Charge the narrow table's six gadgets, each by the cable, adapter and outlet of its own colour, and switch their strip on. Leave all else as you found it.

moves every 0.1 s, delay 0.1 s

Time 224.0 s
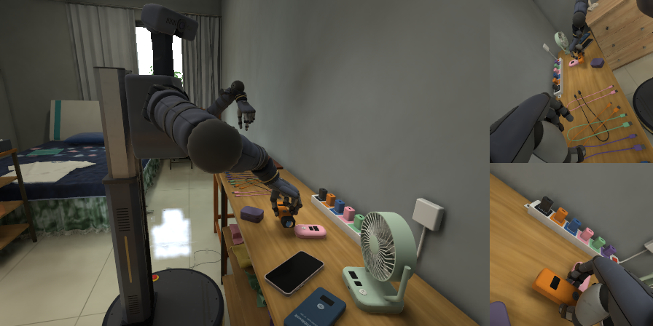C516 R535593433500600502600500509028t515525624i524567625m506568625r490543556l478542551e487522355 L501541563500600500452500588028t515483624i515424625m507457574r490460566l479461560e437543610

R495500477500520500500
R495500477500519500500
R493501477499519501500
R492500478499520501500
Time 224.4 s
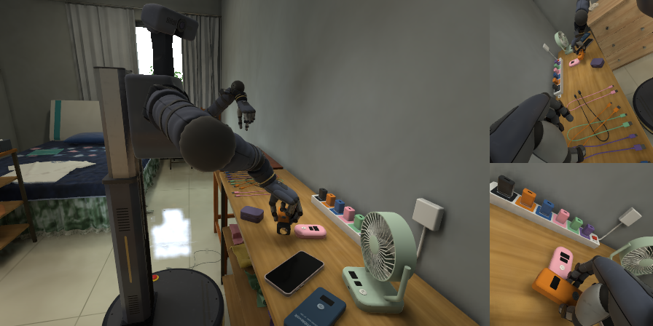C516 R533594423501600501598499480028t515525624i524567625m506568625r490543556l478542551e484521353 L501541563500600500452500588028t515483624i515424625m507457574r490460566l479461560e437543610

R492500479500520501500
R491500479500519500500
R491500478499519500500
R491500478499519501500
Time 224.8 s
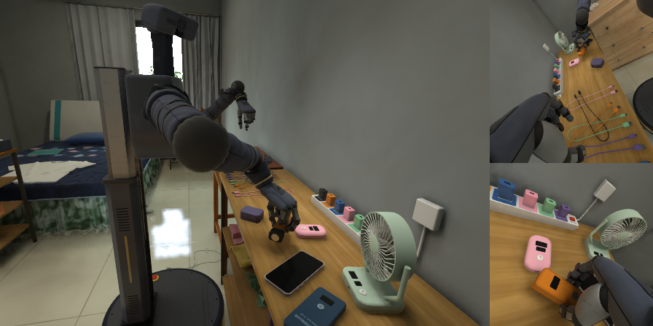C516 R530594413500600501588500452028t515525624i524567625m506568625r490543556l478542551e482520352 L501541563500600500452500588028t515483624i515424625m507457574r490460566l479461560e437543610

R491502479499519501500
R491506480499517500500
R492510483500513500500
R495515490500507500500
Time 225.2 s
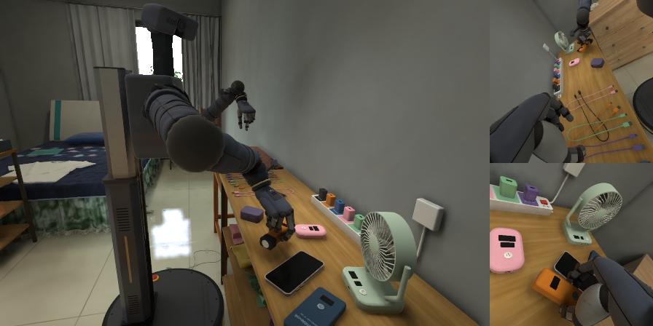C516 R526596403500600500570500428028t515525624i524567625m506568625r490543556l478542551e479520351 L501541563500600500452500588028t515483624i515424625m507457574r490460566l479461560e437543610

R498518497
R500513500
hold
hold
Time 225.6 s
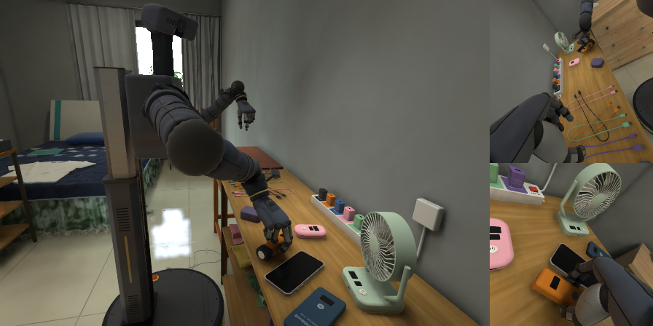C516 R525602401500600500567500426028t515525624i524567625m506568625r490543556l478542551e480522351 L501541563500600500452500588028t515483624i515424625m507457574r490460566l479461560e437543610

hold
R500502500
R500505500
R499506500
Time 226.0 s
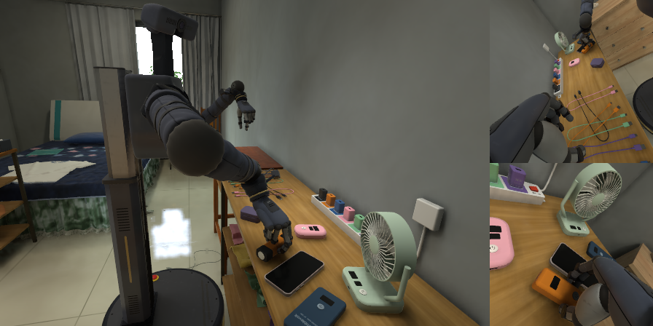C516 R525602401500600500567500426028t515525624i524567625m506568625r490543556l478542551e480522352 L501541563500600500452500588028t515483624i515424625m507457574r490460566l479461560e437543610

R499506500500501500500
hold
hold
hold
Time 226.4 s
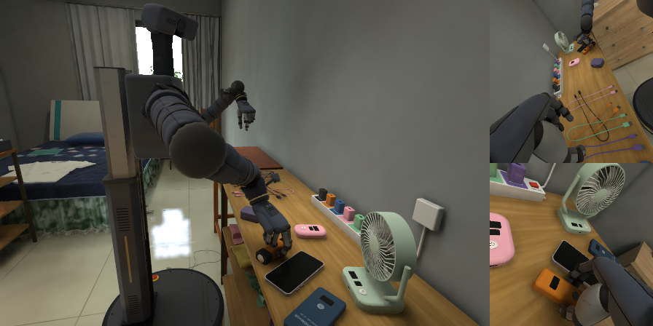C516 R524604401500600500567500425028t515525624i524567625m506568625r490543556l478542551e481523352 L501541563500600500452500588028t515483624i515424625m507457574r490460566l479461560e437543610

R500500500t502516496i498491498m500493498
Rt499500500i500499500m500499500
Rt500498500i500501500m500501500
Rt500498500i500503500m500503500
Rt500498500i500504500m500504500
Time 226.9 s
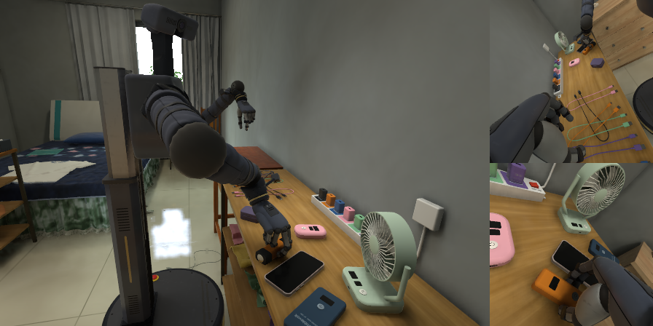C516 R525604401500600500567500425031t515522625i524568626m506568625r490543556l478542551e481523352 L501541563500600500452500588028t515483624i515424625m507457574r490460566l479461560e437543610

Rt500493500i500508500m500508500r500499502l500499501
Rt500494500i500507500r500500504l501498505
Rt500496500r500499504l501499503
Rr500497504l501499505
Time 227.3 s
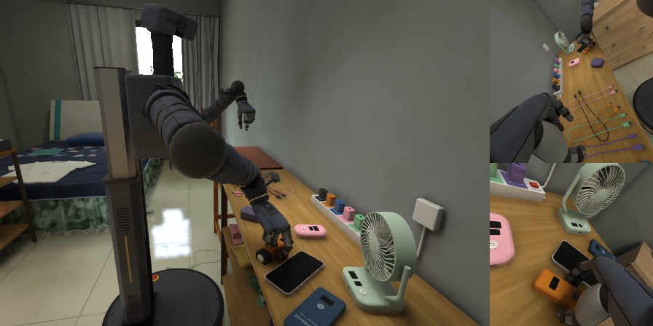C516 R525604401500600500567500425045t515516625i524576626m506577625r490542559l478540554e481523352 L501541563500600500452500588028t515483624i515424625m507457574r490460566l479461560e437543610

Rr500497504l501499504
Rt500501500r500499504
Rr500501503l500499502
Rr500500502l500500502
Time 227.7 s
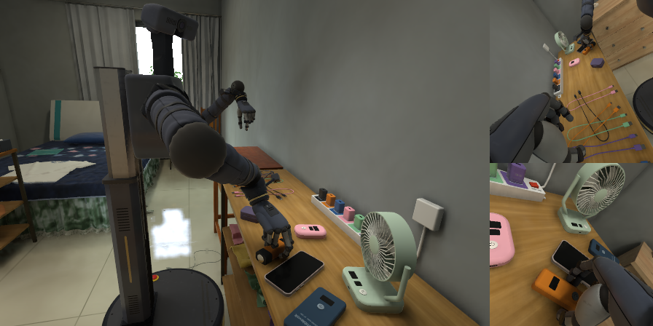C516 R525604401500600500567500425046t515516625i524577626m506577625r490540563l479539558e481523352 L501541563500600500452500588028t515483624i515424625m507457574r490460566l479461560e437543610

Rr500500502l500500501
R500493500
R500481500
R500474500
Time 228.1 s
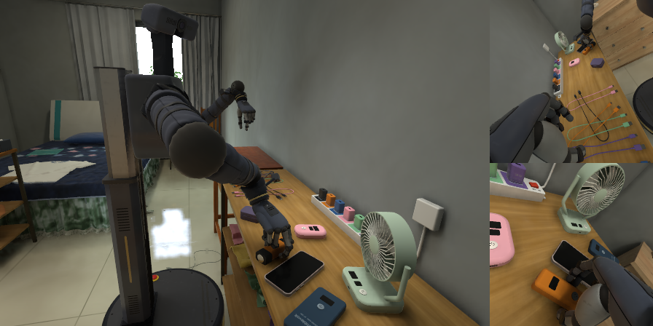C516 R525602401500600500566500425046t515516625i524577626m506577625r490540566l478539560e480522351 L501541563500600500452500588028t515483624i515424625m507457574r490460566l479461560e437543610

R499473500
R500479500
R500490500
hold
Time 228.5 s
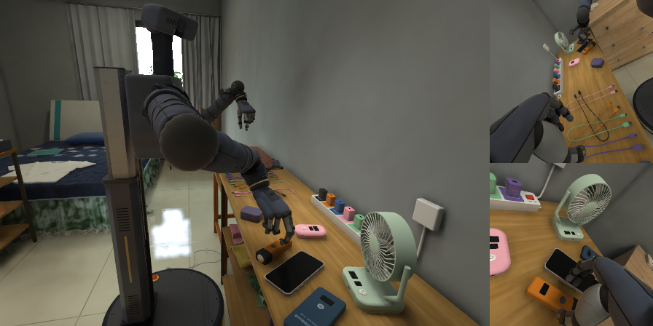C516 R524593401500600500567500425046t515516625i524577626m506577625r490540566l478539560e477519350 L501541563500600500452500588028t515483624i515424625m507457574r490460566l479461560e437543610

hold
hold
hold
R509499508500506500500t500492500i500508500m500508501e518503508
R519498515500512500500t500486500i500514500m500514501
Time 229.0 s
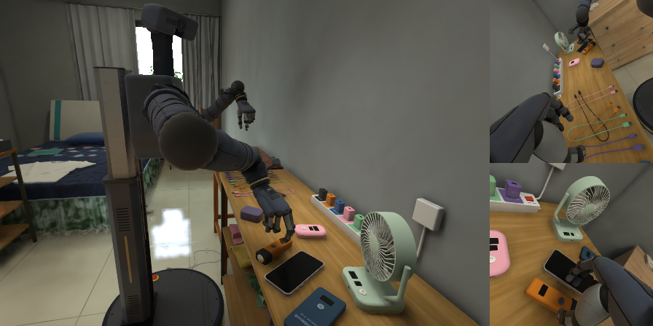C516 R525592401500600500566500425046t515516625i524577626m506577625r490540566l478539560e477519350 L501541563500600500452500588028t515483624i515424625m507457574r490460566l479461560e437543610

R527497520500516500500m500512500
R529497523501518500500
R529497524501519500500
R528496523500520500500
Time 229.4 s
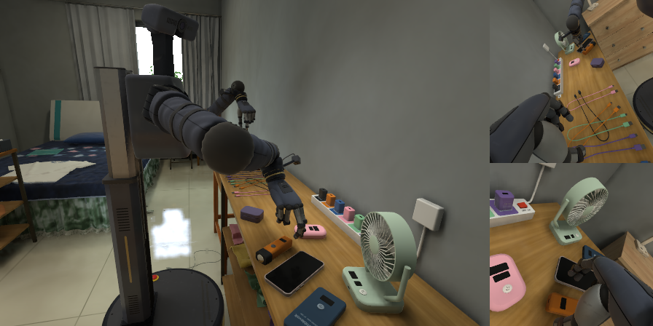C516 R536591411500600501546501411072t515503625i524591626m507590625r490540566l478539560e492523359 L501541563500600500452500588028t515483624i515424625m507457574r490460566l479461560e437543610

R529496523500520500500
R529497524500519500500e531506534
R528497524501518500500e528502534
R526498522501517500500e525497532
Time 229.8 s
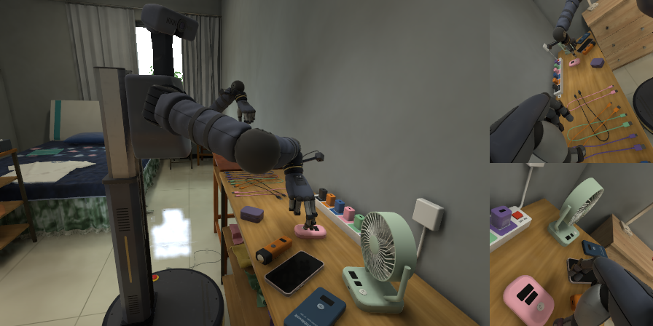C516 R548590421500600501518501402073t515502625i524591626m507591625r490540566l478539560e507528373 L501541563500600500452500588028t515483624i515424625m507457574r490460566l479461560e437543610

R520505516500513500500e520495527
R512511509500507499500e513495518
R505509504e506497509
hold
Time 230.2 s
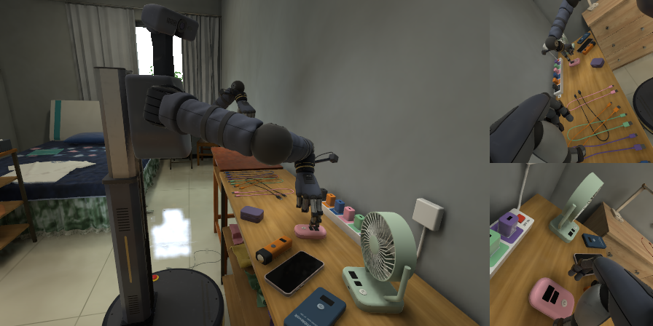C516 R556593427500600501502501400073t515502625i524591626m507591625r490540566l478539560e515526385 L501541564500600500452500588028t515483624i515424625m507457574r490460566l479461560e437543610

R500500499500500500500
hold
hold
R500511499500500501500
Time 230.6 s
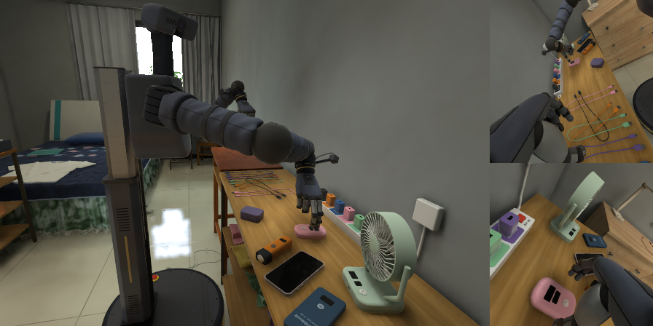C516 R556593427500600501502501400073t515502625i524591626m507591625r490540566l478539560e516526386 L501541563500600500452500588028t515483624i515424625m507457574r490460566l479461560e437543610

R499521499499501502500
R499523499
R500519500
R500516500
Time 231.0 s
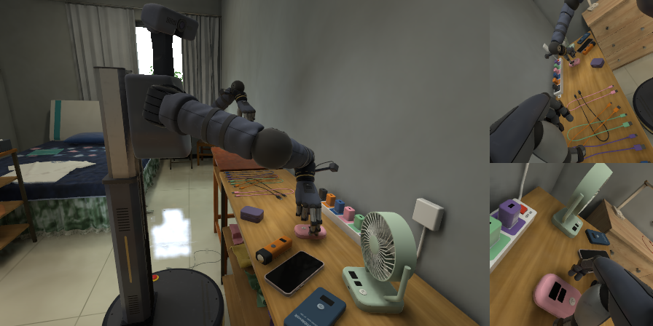C516 R556600427498600500501500400073t515502625i524591626m507591625r490540566l478539560e516529387 L501541563500600500452500588028t515483624i515424625m507457574r490460566l479461560e437543610

R500513500
R500508499
hold
hold
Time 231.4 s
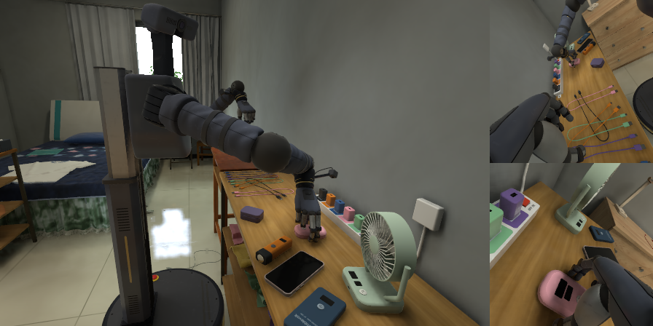C516 R556605426499600500501501400073t515502625i524591626m507591625r490540566l478539560e516532388 L501541563500600500452500588028t515483624i515424625m507457574r490460566l479461560e437543610

hold
Rt500505500i500496500m500495500
hold
Ri500496500m500495500
Rt500504500i500496500m500495500
Rt500504500i500496500m500495500
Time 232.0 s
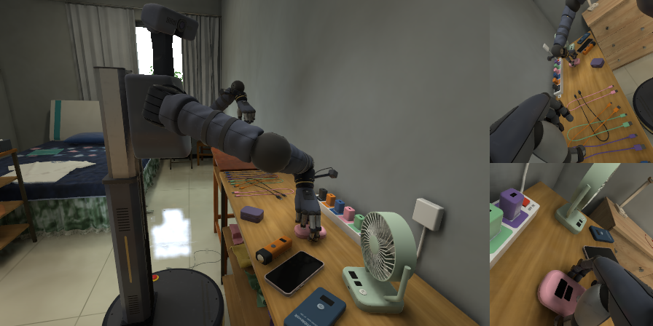C516 R556605426499600501501501400065t515507625i524587626m506586625r490540566l478539560e516532388 L501541563500600500452500588028t515483624i515424625m507457574r490460566l479461560e437543610

Rt500504500i500496500m500495500
Rt500499500i500495500m500495500
Ri500495500m500501500
Ri500495500m500501500
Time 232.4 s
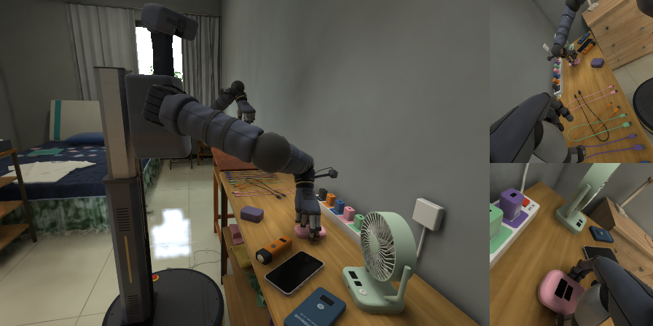C516 R556605426499600501501501400058t515508625i524582626m506581625r490540566l478539560e516532388 L501541563500600500452500588028t515483624i515424625m507457574r490460566l479461560e437543610

Ri500495500
Rt500512499i499495499m500493499r500500499l501500499
Rt501525497i499491498m500487497r500500497l501500497
Rt502535494i498486497m499484496
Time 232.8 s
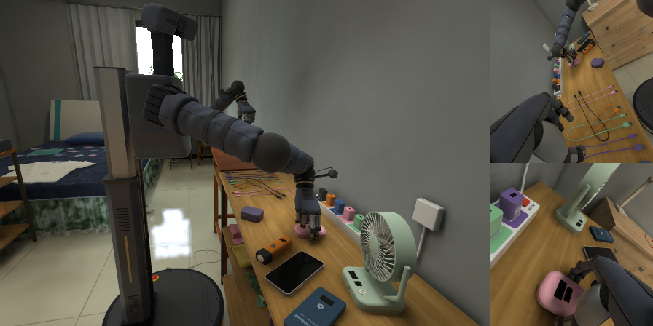C516 R556605426499600501501501400058t515507624i524579626m506581625r490540566l479539559e516532388 L501541563500600500452500588028t515483624i515424625m507457574r490460566l479461560e437543610

Rr500500497
Rt503534493i499482497m499483496r500500497l501500497
Ri499482497
Rr500500497
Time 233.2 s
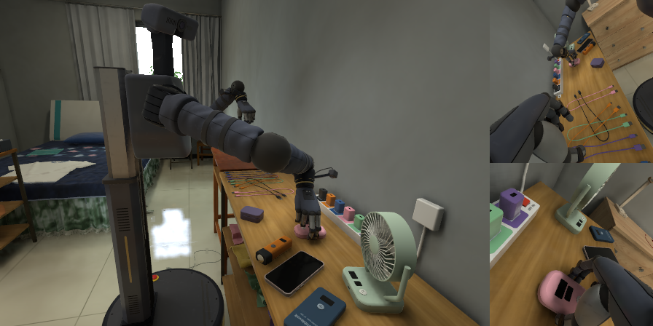C516 R556605426499600501501501400054t515510624i524579625m506579625r490540562l479539556e516532388 L501541563500600500452500588028t515483624i515424625m507457574r490460566l479461560e437543610

Rr500501497l500500498
R499497500
R499492500
R500485500t502533493r500501498l500501498
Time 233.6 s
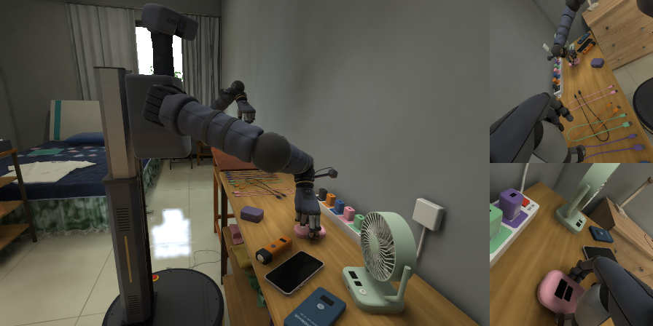C516 R555604426499600500501501400054t515510624i524579625m506579625r490541559l479539553e516532388 L501541563500600500452500588028t515483624i515424625m507457574r490460566l479461560e437543610

R501480500
R500482500e501488496
Rr499501499l500501499e501492498
hold
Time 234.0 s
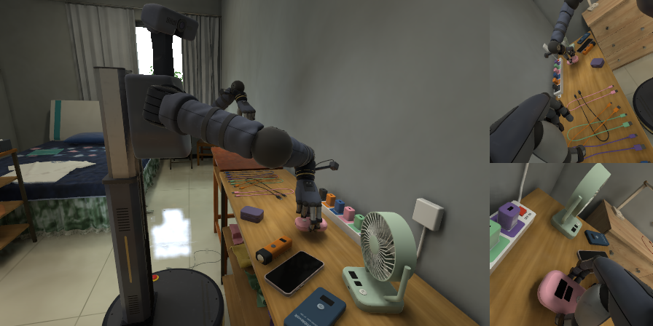C516 R555597426499600501501501400054t515510624i524579625m506579625r490541557l479540551e516528387 L501541563500600500452500588028t515483624i515424625m507457574r490460566l479461560e437543610

R500500500
Rr500501499l500501500
R500495500500499500500
R499489501500498500500
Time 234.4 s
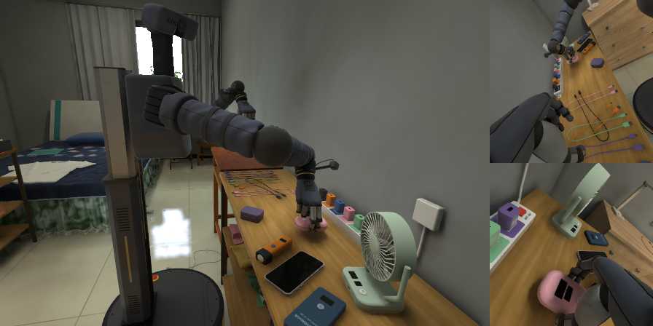C516 R555598426499600501501501400054t515510624i524579625m506579625r490542556l478541551e516528387 L501541563500600500452500588028t515483624i515424625m507457574r490460566l479461560e437543610

R498487500500495500500
R498490500500490500500
R496494499500486500500
R495497499501483500500
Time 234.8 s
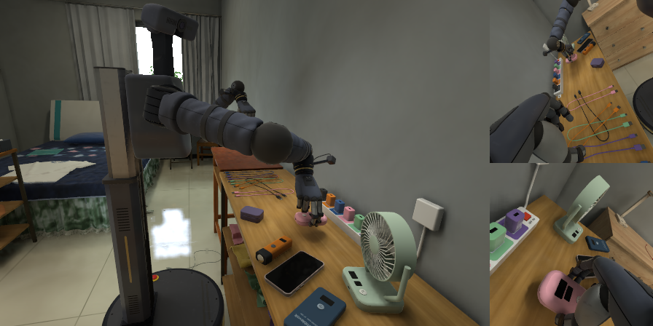C516 R555593427499600500512501401054t515510624i524579625m506579625r490543556l478542551e515526385 L501541563500600500452500588028t515483624i515424625m507457574r490460566l479461560e437543610

R494498499501481500500
R493499499500480500500
R493499500500481499500
R493500500500481500500
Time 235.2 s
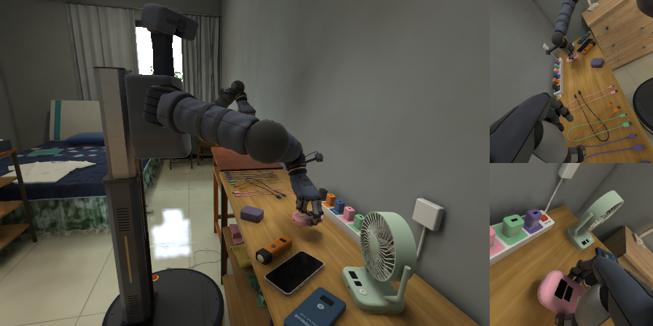C516 R552593426498600500539501408054t515510624i524579625m506579625r490543556l478542551e512524379 L501541563500600500452500588028t515483624i515424625m507457574r490460566l479461560e437543610

R494500499500481500500e491492486
R494500499501480500500
R493500499501480500500
R493500499500481500500
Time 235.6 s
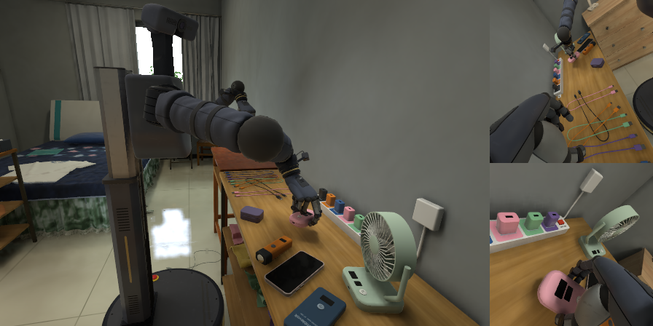C516 R550593426498600501564502423054t515510624i524579625m506579625r490543556l478542551e508521373 L501541563500600500452500588028t515483624i515424625m507457574r490460566l479461560e437543610

R493499499500481499500
R493500500501481499500
R493500500501481500500
R493500499500481500500
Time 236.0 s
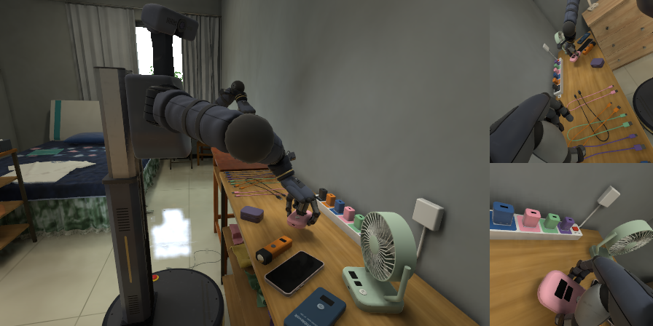C516 R547593426499600501583501444054t515510624i524579625m506579625r490543556l478542551e502520367 L501541563500600500452500588028t515483624i515424625m507457574r490460566l479461560e437543610

R494499499500480500500
R494500499500480500500e484492486
R494500499501481500500
R493500500501481500500
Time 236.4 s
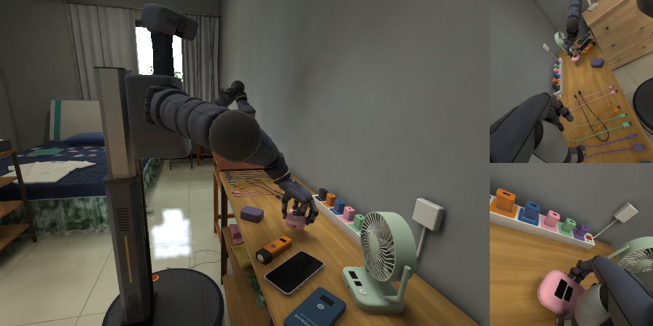C516 R544593425499600500597501474054t515510624i524579625m506579625r490543556l478542551e494517359 L501541563500600500452500588028t515483624i515424625m507457574r490460566l479461560e437543610

R493499499500481500500t501533493
R493499499500481499500
R493500499501481499500
R493500499501481500500
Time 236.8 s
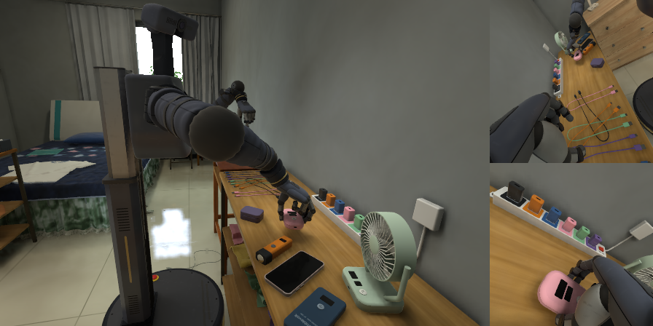C516 R541593425499600500600501499054t515510624i524579625m506579625r490543556l478542551e488516355 L501541563500600500452500588028t515483624i515424625m507457574r490460566l479461560e437543610

R494500499500481500500
R494500499500480500500
R493500499501480500500
R493499499501481500500
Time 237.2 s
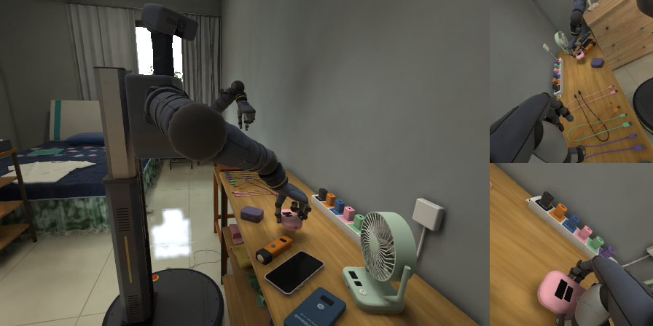C516 R538594425499600501595501532054t514510624i524579625m506579625r490543556l478542551e479515350 L501541563500600500452500588028t515483624i515424625m507457574r490460566l479461560e437543610

R493499500500481500500
R494499500500481500500
R494500499500481500500
R494500499500480499500
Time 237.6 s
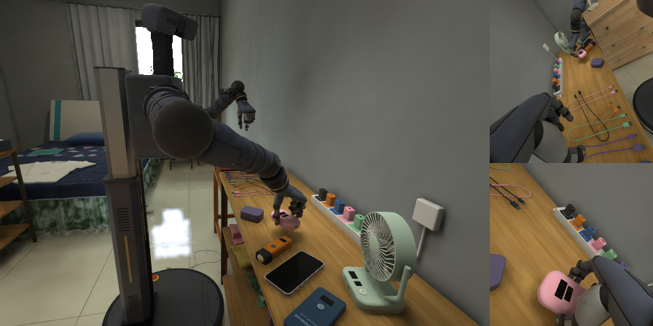C516 R536593424499600500584501554054t514510624i524579625m506579625r490543556l478542551e476514349 L501541563500600500452500588028t515483624i515424625m507457574r490460566l479461560e437543610

R493500499500480499500
R493500499500480500500
R493500500500480500500
R494500500500480500500
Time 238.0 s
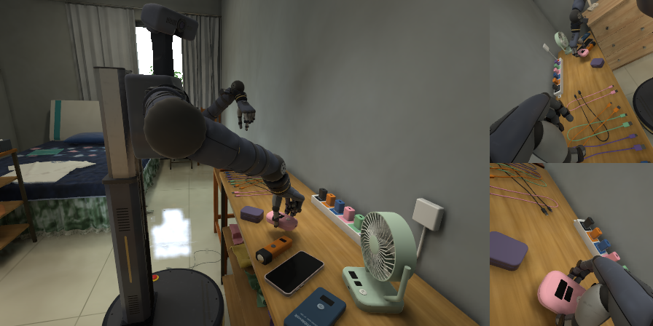C516 R533594424499600500565500576054t514510624i524579625m506579625r490543556l478542551e473513348 L501541563500600500452500588028t515483624i515424625m507457574r490460566l479461560e437543610

R493500499500480500500
R493499499500480500500
R493500500500480500500
R493500500500480500500
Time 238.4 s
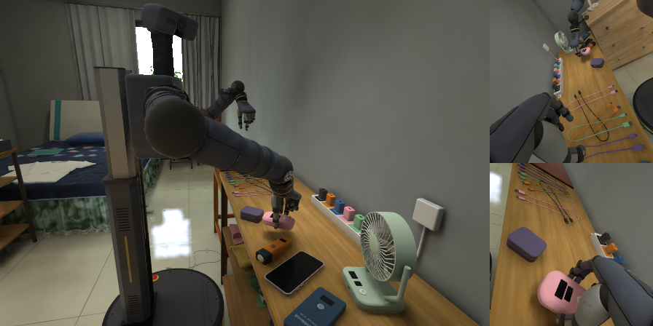C516 R530594424500600500540500592054t514510624i524579625m506579625r490543556l478542551e473513348 L501541563500600500452500588028t515483624i515424625m507457574r490460566l479461560e437543610

R493500500501480500500
R494500499500481500500
R494500499500481500500t503534493e510499503
R493500499500480500500e511497504
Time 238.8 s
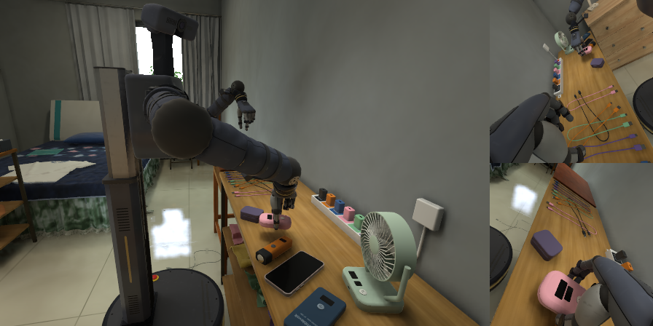C516 R527594423499600500509500600054t514510624i524579625m506579625r490543556l478542551e476513349 L501541563500600500452500588028t515483624i515424625m507457574r490460566l479461560e437543610

R494499500500480500500
R493500500500480500500
R493500499500481500500
R493500499500481500500
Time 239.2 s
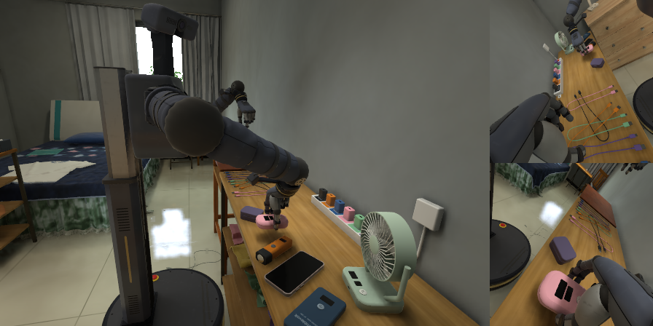C516 R524594423500600501483499599054t515510624i524579625m506579625r490543556l478542551e480513351 L501541563500600500452500588028t515483624i515424625m507457574r490460566l479461560e437543610

R494500499500481500500
R494500500500480500500
R494500500500480500500
R494501500500481500500
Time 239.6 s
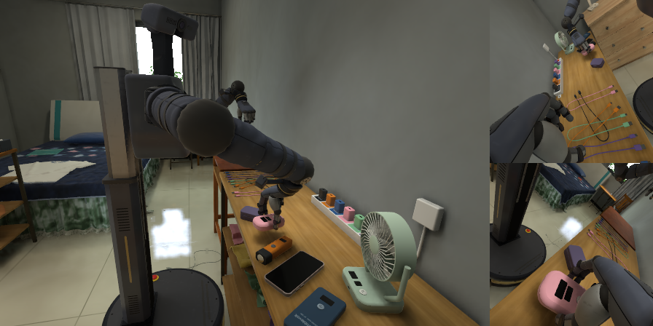C516 R521594423500600501452499588054t515510624i524579625m506579625r490543556l478542551e485514353 L501541563500600500452500588028t515483624i515424625m507457574r490460566l479461560e437543610

R494503499500482500500
R493507499500485500500
R495513500499490500500e510502506
R497518500499495500500e510501506
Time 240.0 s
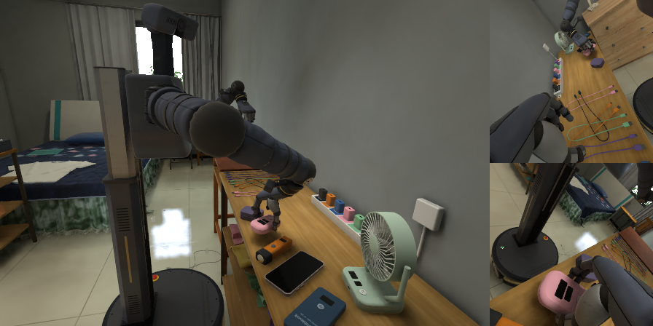C516 R519598423500600500434499575054t515510624i524579625m506579625r490543556l478542551e490515356 L501541563500600500452500588028t515483624i515424625m507457574r490460566l479461560e437543610

R499515500
R500507500
hold
hold
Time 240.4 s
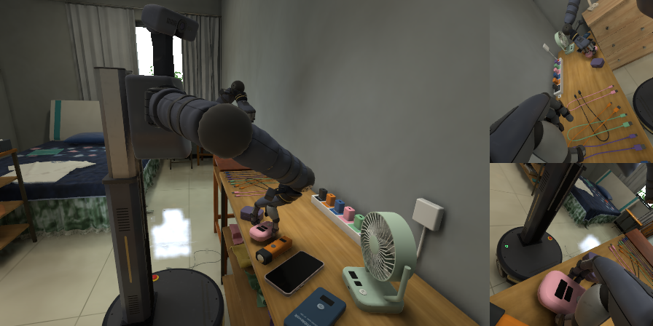C516 R519602423499600500433500574054t515510624i524579625m506579625r490543556l478542551e491515357 L501541563500600500452500588028t515483624i515424625m507457574r490460566l479461560e437543610

hold
R500503500
R500506500t504534493i498483497
R500507500
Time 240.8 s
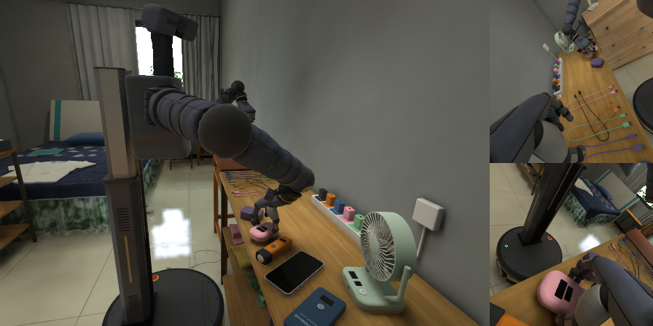C516 R519603423500600500433500574054t515510624i524579625m506579625r490543556l478542551e492516357 L501541563500600500452500588028t515483624i515424625m507457574r490460566l479461560e437543610

R500506500
R499504500500500499500
hold
hold
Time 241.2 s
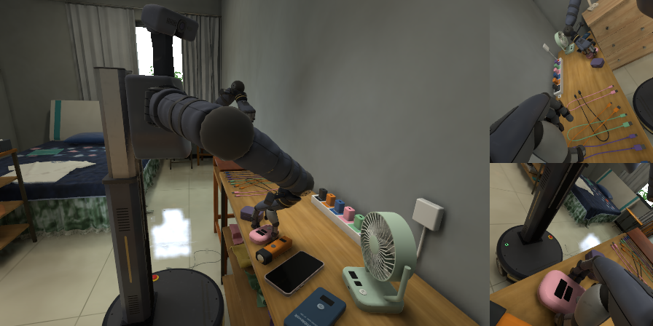C516 R519605423500600500433500574054t516510624i523579625m506579625r490543556l478542551e492516358 L501541563500600500452500588028t515483624i515424625m507457574r490460566l479461560e437543610

hold
Rt501526496i499487498m500488497
Rt500509500i500496500m500496500
Rt500499500i500501500m500501500
Rt500498500i500502500m500502500
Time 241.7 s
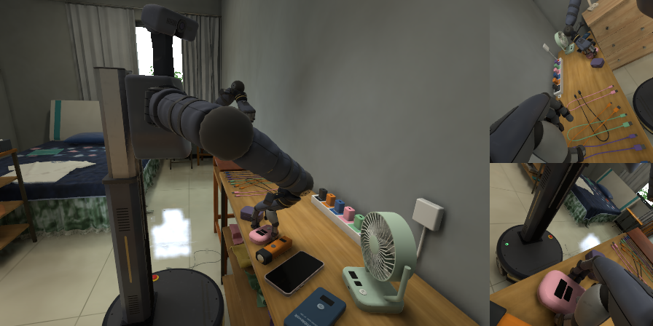C516 R519605423501600500433500574057t516508625i524580625m506580625r490543556l478542551e492516358 L501541563500600500452500588028t515483624i515424625m507457574r490460566l479461560e437543610

Rt500497500i500503500m500503500
Rt500497500i500504500m500504500
Rt500493500i500509500m500509500r500500503l501498502
Rt499496500r500499504l500499503
Rt499498500r500498507l501498506
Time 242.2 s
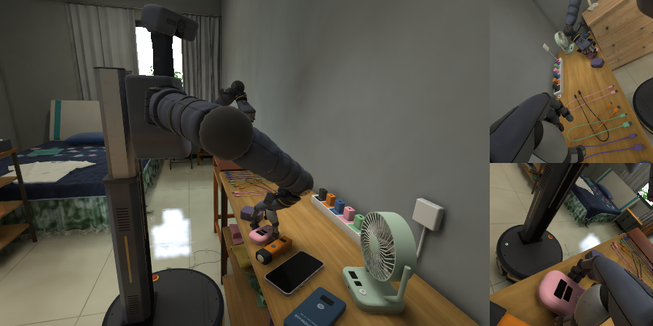C516 R519605423501600500433500574071t516502625i524588625m506588625r490542558l478540553e492516358 L501541563500600500452500588028t515483624i515424625m507457574r490460566l479461560e437543610

Rt499501500r500499504
Rr500501504l500500502
Rr500500502l500500502
Rr500500502
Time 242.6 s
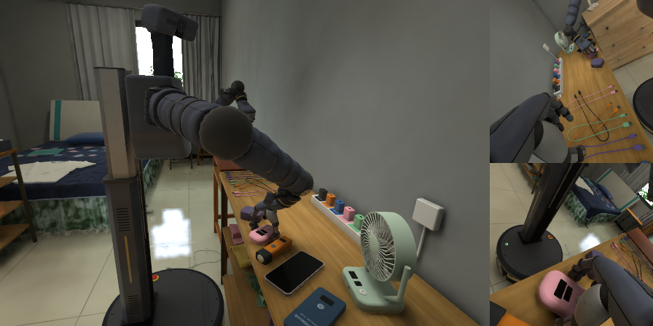C516 R519605423501600500433500574072t515503625i524590625m506590625r490541564l478540557e492516358 L501541563500600500452500588028t515483624i515424625m507457574r490460566l479461560e437543610

hold
R500498500r500499501l501500501
R500489500r500499501l501500501
R500479500
R500474500r500500501
